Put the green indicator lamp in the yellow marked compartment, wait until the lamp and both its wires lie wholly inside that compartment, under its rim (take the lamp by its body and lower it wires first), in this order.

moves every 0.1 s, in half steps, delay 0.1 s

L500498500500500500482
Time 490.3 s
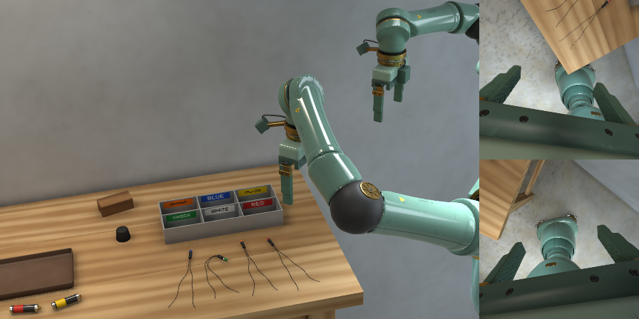C531 R583716661500600500553500585110e645674697 L525718581500600499554501584110e544683513

L486502509501502503500
R503498499 L465506523504504506481
L442510538505506509500
L425510548506510511482
R500500500 L417512553508510514500
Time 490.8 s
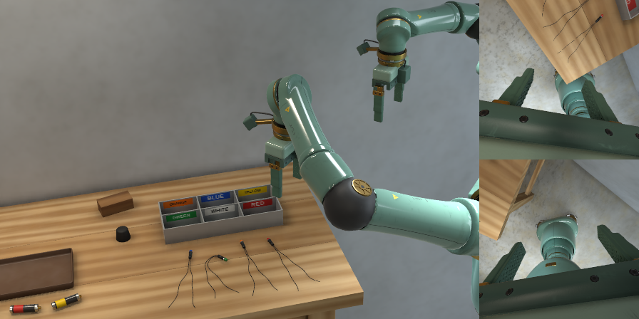C531 R583716661500600500553499584110e645674697 L513720589495600503558501581056e541686521

L414514555508510514482
L416514555508510514500
L416512555508508514500
L417512553508508514500
L419512552507510516500
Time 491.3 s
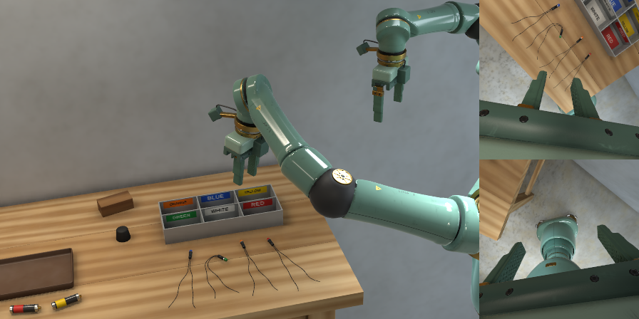C531 R583716661500600501553499584110e645674697 L490724604485598510565502576038e537693541

L431510544505508515500
L448506533505506515500
L470502521505506510500
L488498508
L497498501
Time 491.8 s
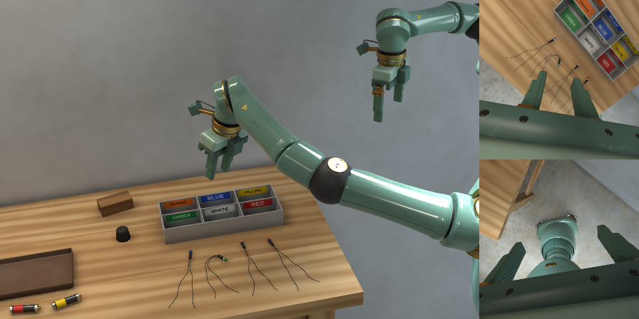C531 R583716661500600500553499585110e645674697 L478726612478596515569505572038e538695553

hold
hold
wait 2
L502496501
hold
hold
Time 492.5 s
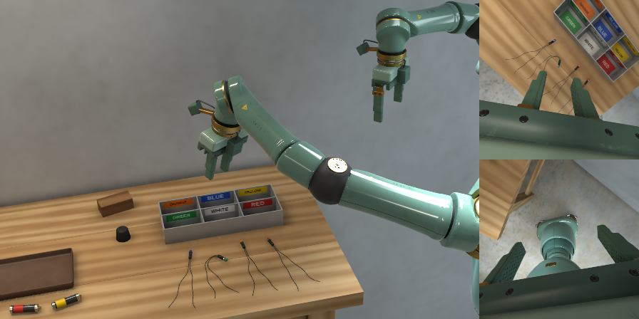C531 R583716661500600500553500584110e645674697 L478726612477596515569505572038e538695553

hold
R500502500 L501502498
R500512500e497510503 L500512500e494520498
R500524500e496524505 L500524500e488538497
R497534501e493534508 L497536501e483548495
R497542501e492540510 L497544501e481552493
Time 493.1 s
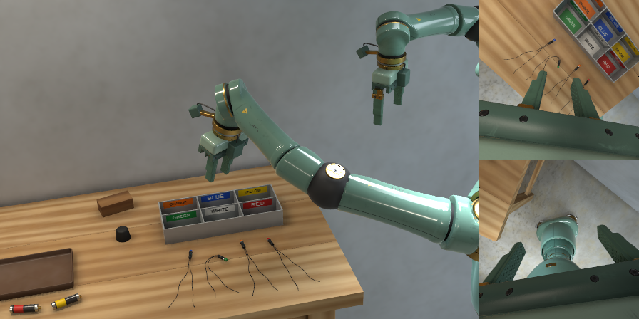C531 R583720661500600500554500584110e644677698 L478729612477596515569505572038e536700553

R500548500498500499500e490544513 L500550500e481556488
R503540499e491540512 L501542498e484548492
R502532501e493534508 L501532498e487538495
R500528500e493530506 L502528501498500499500e489532496
R501536498e490538509 L500536500e485540494
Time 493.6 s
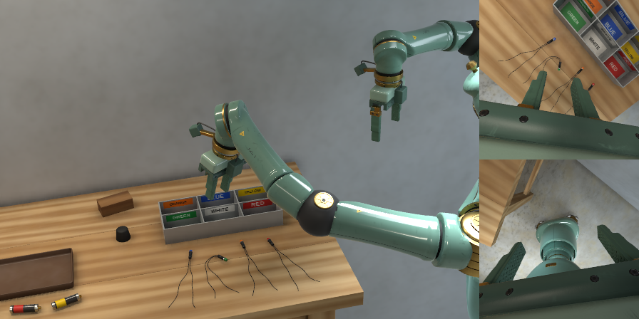C531 R583732661501600500554500584110e642690701 L477742613477596515569505572038e531715550

R500542500e489544513 L500542500e482548491
R500538500e489542511 L500538500e482546491
R503540499e489544513 L501540498e482546491
R503538499e489544513 L503538499e482546491
R500542500e487544512 L502542501e482546491
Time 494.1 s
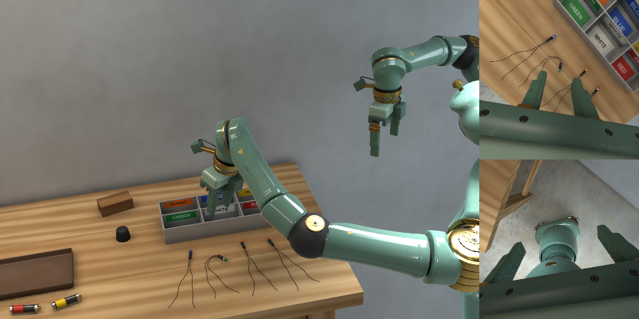C531 R583744661501600500553500584110e639702705 L477754613477596514569506572038e526728547

R501542498e486546514 L500542500e482546491
R503538499e487546512 L501538498e484542492
R503540499e487544512 L503538499e485542490
R503540499e487544512 L503540499e484542492
R503538499e487544512 L501538498e484540492
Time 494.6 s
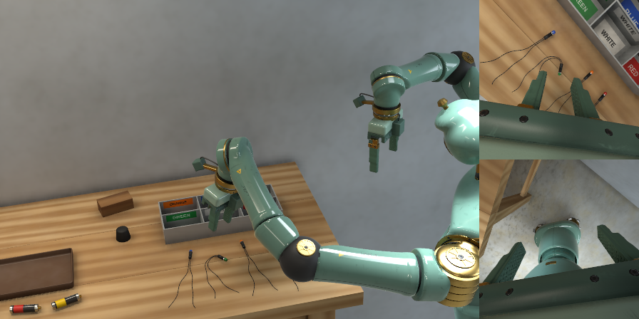C531 R583755661501600500553500585110e636715709 L477765613477596514569506572038e521741545

R503538499e484546513 L503538499e484540492
R503538499e484544513 L504536500e485538490
R503532499e485540511 L503530499502500501500e487534490
R503524497502500501500e488532508 L503522499e488526491
R505512498e492520503 L505508498e493512495
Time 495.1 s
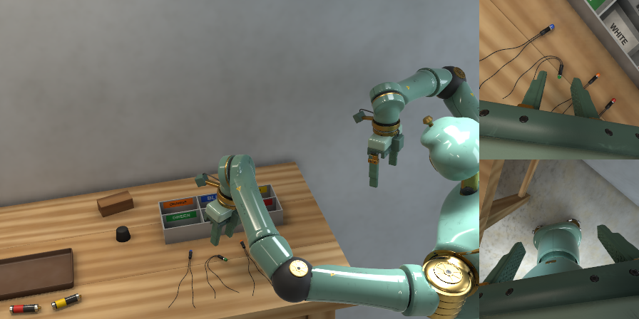C531 R583765661500600500554500584110e632726712 L477775613477596515569505572038e517750542

R505502498 L503500497
hold
hold
hold
hold
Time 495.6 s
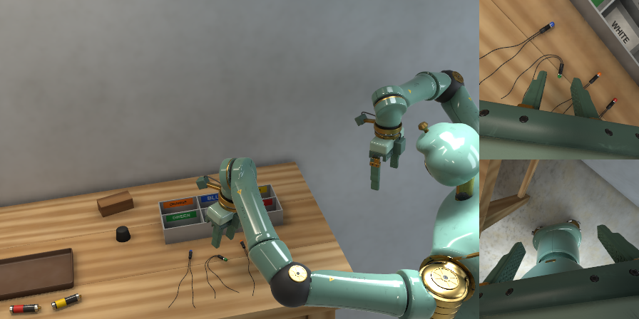C531 R584766661500600501554499584110e632727712 L478776612477596515569505572038e517751542

L499514504492498488481
L496530509484496474500
L493536512482496469500
L494534510483496472500
L498534506489498483500
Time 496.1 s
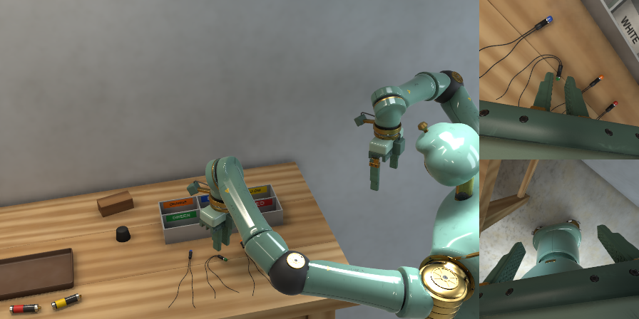C531 R583766661500600501554499584110e632727712 L476782614495600503568501573019e517749556

L499534502
L501530498
L501522498
L500512500
L502506501
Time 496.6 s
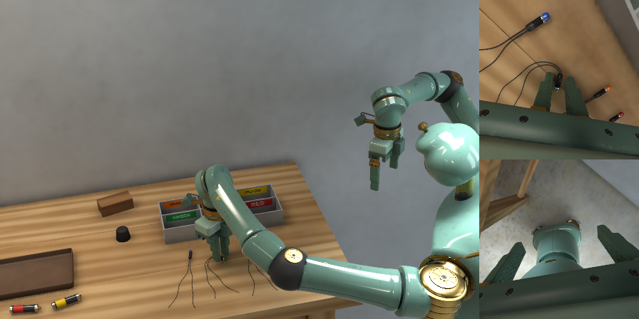C531 R583766661500600501554499584110e632727712 L476790615500600500568500574019e517753557

hold
hold
L501498498500500500481
hold
hold
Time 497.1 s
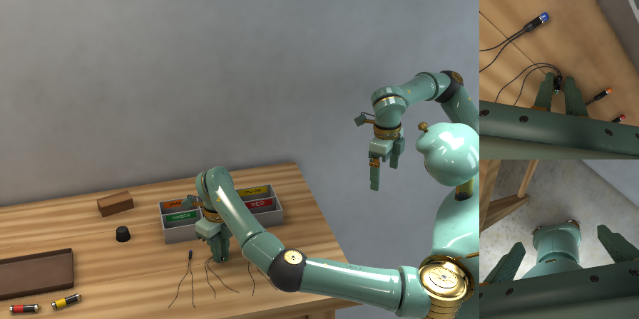C531 R583766661500600500554499584110e632727712 L476791615500600500568500574007e517753556

hold
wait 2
L502478501
L502454501502498501500
L500428500505492504500
L500410500510486508500
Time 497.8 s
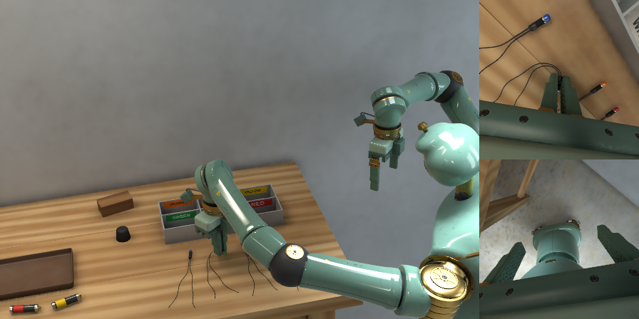C531 R583766661500600500554499584110e632727712 L476784615500600501566499575006e517750557

L501404503513480510500
L499402504517476511500
L499402504519476512500
L500402504522476511500
L505402515522476511500
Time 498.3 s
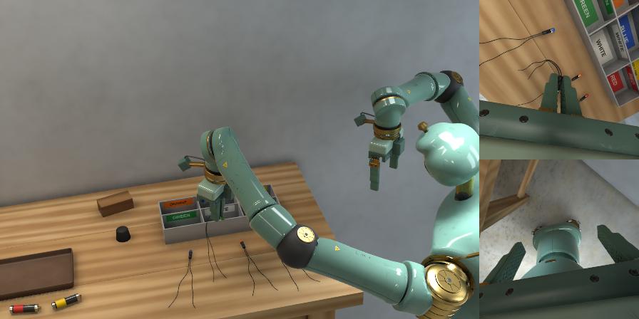C531 R583766661500600500554499584110e632727712 L476755616487598517548491587007e522735556

L511404528520476508500
L520416542520476508500
L528430554522476509500
L534446567525478508500
L540460580524478505500
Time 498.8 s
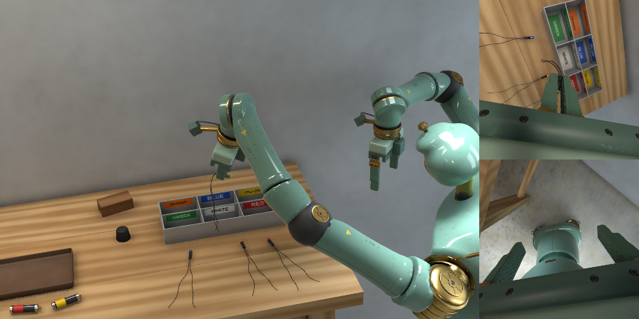C531 R583766661500600501554499584110e632727712 L481733629474591533528475593007e529725561

L543476583523478502500
L545490582522478500500
L544498580519478497500
L545498582515480495500
L547498583511480494500
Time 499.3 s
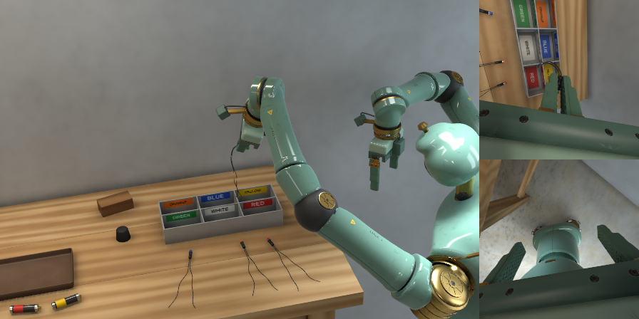C531 R583766661500600501554499584110e632727712 L494731652468585542508458591007e533722571

L545498578510480491500
L538498567510482491500
L533498554507486494500
L525498540504490495500
L519498529503492497500
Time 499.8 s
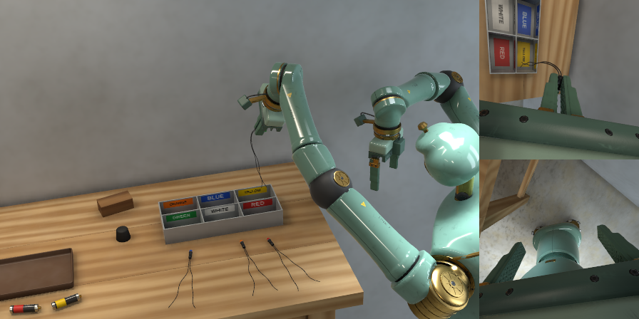C531 R583766661500600501554499584110e632727712 L504731669467585542490452587007e543721587

L509498514
hold
hold
hold
hold
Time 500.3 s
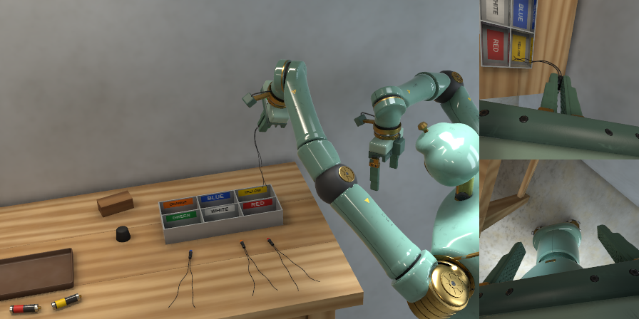C531 R583766661500600500554499584110e632727712 L505731671467584543488452587007e544721589

hold
hold
hold
hold
hold
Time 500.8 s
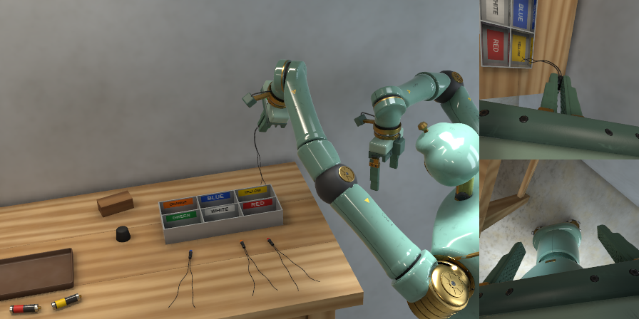C531 R583766661500600500554499584110e632727712 L505731671467584543489452587007e544721589

hold
hold
hold
hold
hold
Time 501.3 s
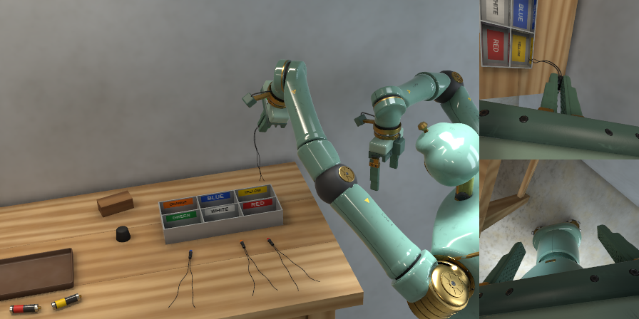C531 R583766661500600500554499584110e632727712 L505731671467584543489452587007e544721589

hold
hold
hold
hold
hold
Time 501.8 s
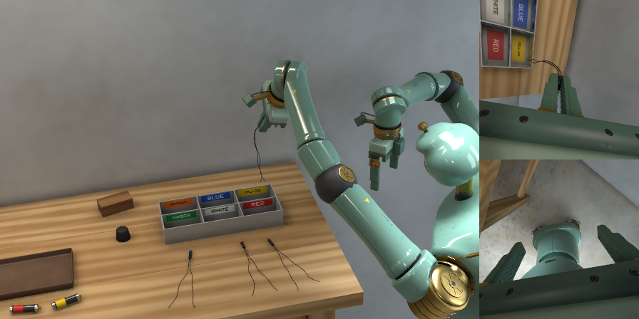C531 R583766661500600500554499584110e632727712 L505731671467584543489452587007e544721589

hold
hold
hold
hold
hold
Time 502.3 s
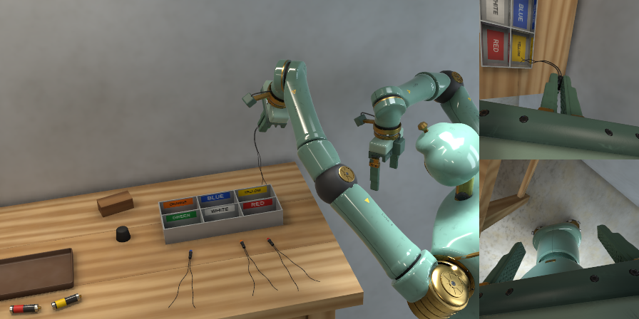C531 R583766661500600500554499584110e632727712 L505731671467584543489452587007e544721589

hold
hold
hold
hold
hold
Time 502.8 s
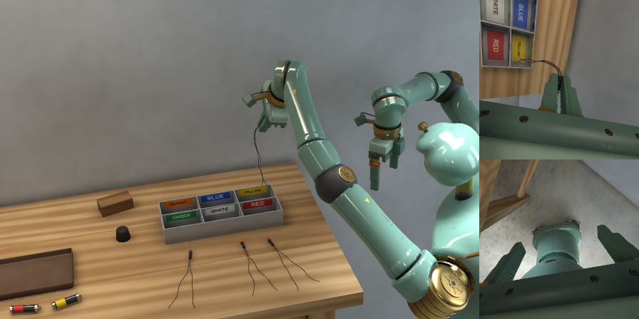C531 R583766661500600500554499584110e632727712 L505731671467584543489452587007e544721589

hold
hold
hold
hold
hold
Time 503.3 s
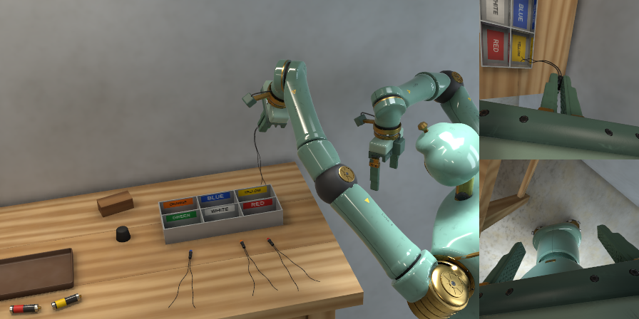C531 R583766661500600500554499584110e632727712 L505731671467584543489452587007e544721589

hold
hold
hold
hold
hold
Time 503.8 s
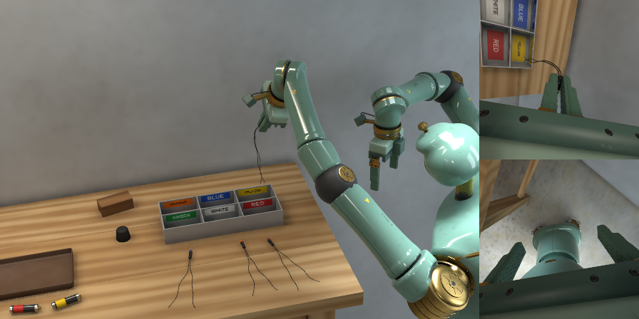C531 R583766661500600500554499584110e632727712 L505731671467584543489452587007e544721589

hold
hold
hold
hold
hold
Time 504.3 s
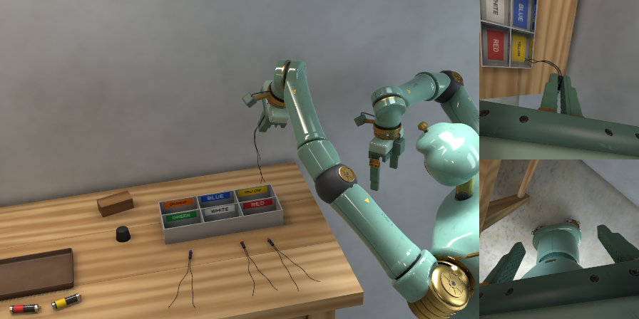C531 R583766661500600500554499584110e632727712 L505731671467584543489452587007e544721589

hold
hold
hold
hold
hold
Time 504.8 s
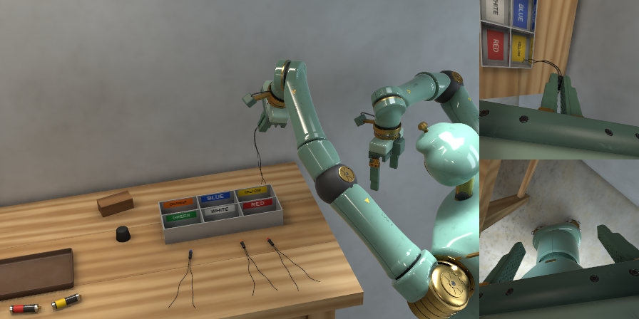C531 R583766661500600500554499584110e632727712 L505731671467584543489452587007e544721589

hold
hold
hold
hold
L501510503501498498500
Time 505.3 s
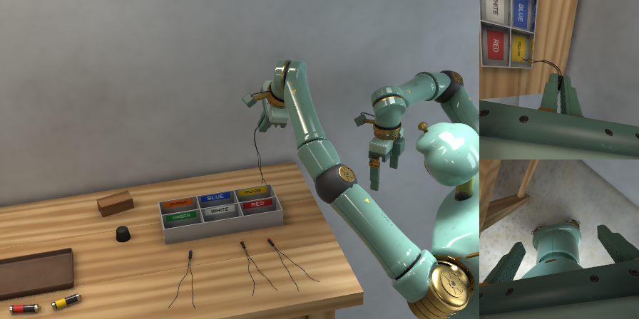C531 R583766661500600500554499584110e632727712 L505731671467584543489452587007e544721589

L500524504
L498540506
L498552506
L501558503e468520472
L500562500e470518471
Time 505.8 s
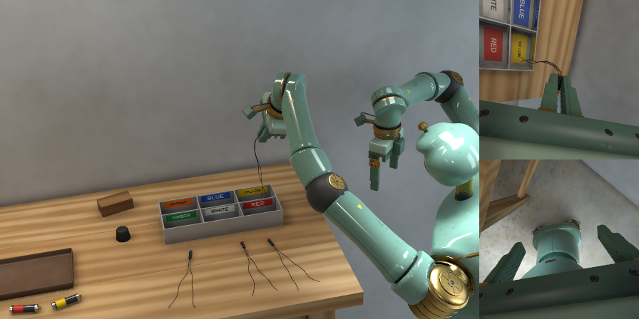C531 R583766661500600500554499584110e632727712 L505743673467584543488451587007e537726584

L492564493490500492500
L486566486479500483500
L492566486471500480500
L501566487469498481500
L509566493472498483500
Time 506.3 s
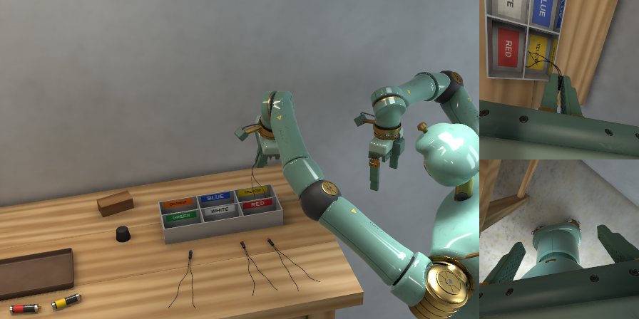C531 R583766661500600501554499584110e632727712 L502762670479595525482472594007e537733592

L514566497476500484500
L508566497483500489500
L499564497488500493500
L494562498491500496500
L498558499494500498500
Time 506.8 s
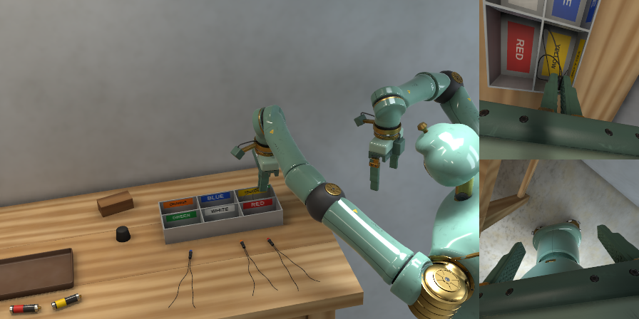C531 R583766661500600501554499584110e632727712 L503780669489599509479489597007e539743600

L501544498495500496500
L501530498
L502518501498500499500
L501510498
hold
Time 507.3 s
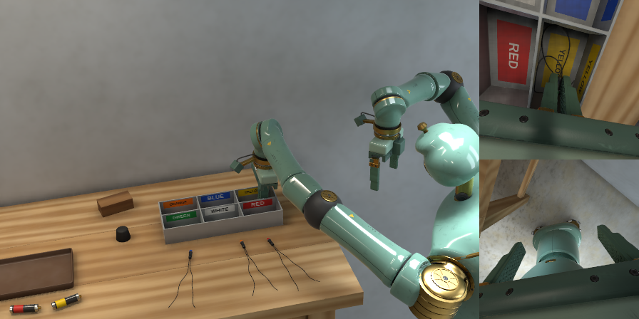C531 R583766661500600500554499584110e632727712 L503789669491599506479492598007e538747601

hold
hold
L502498501
hold
hold
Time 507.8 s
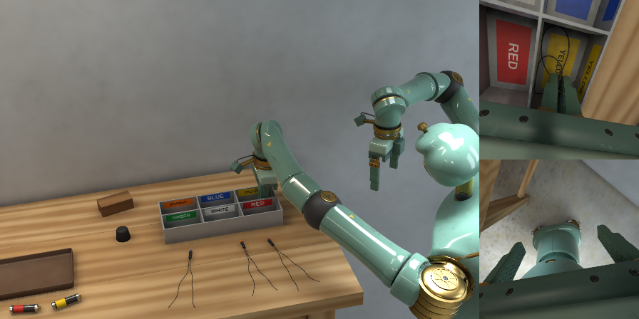C531 R583766661500600500554499584110e632727712 L503789670491599506479492598007e538747601

hold
L501498498500500500515
L501498498500500500507
hold
hold
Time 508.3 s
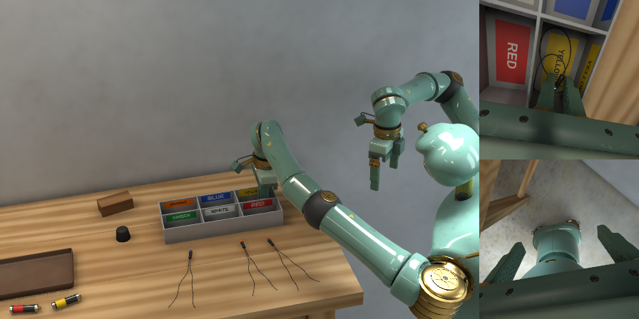C531 R583766661500600500554499584110e632727712 L503789669491599506479492598014e538747601

L503496499
L503486499502500501500
L503466497504500501500
L507440494505500504500
L512420492505500504500
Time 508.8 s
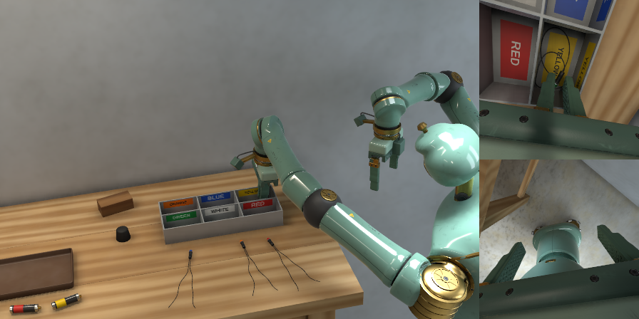C531 R583766661500600500554499584110e632727712 L504781669489599509479489597014e538743599

L520408482
L529406470502500501540
L536412456500500500540
L541424450500500500540
L540442453500500500540
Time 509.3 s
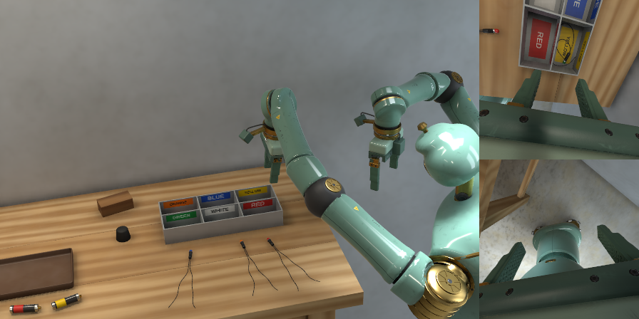C531 R583766661500600500554499584110e632727712 L512757660487599511480487597071e537730589

L532460463498500499539
L517480479
hold
hold
hold
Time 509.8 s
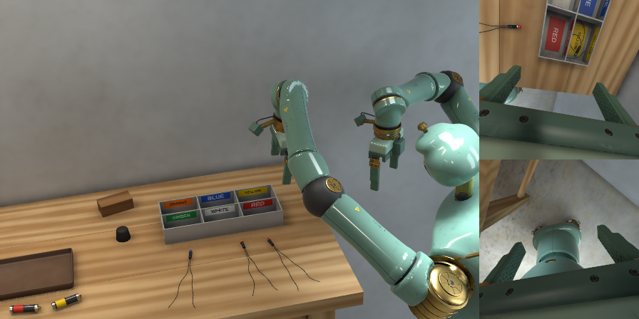C531 R583766661500600500554499584110e632728712 L516752655488599510479488597110e537726584

hold
hold
hold
hold
hold
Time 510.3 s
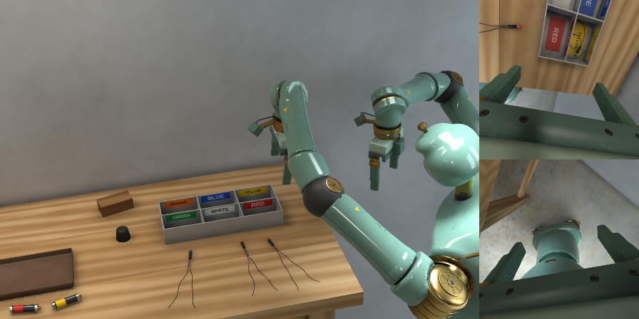C531 R583766661500600500554499584110e632727712 L516752655488599510479488597110e537726584

hold
hold
hold
hold
hold
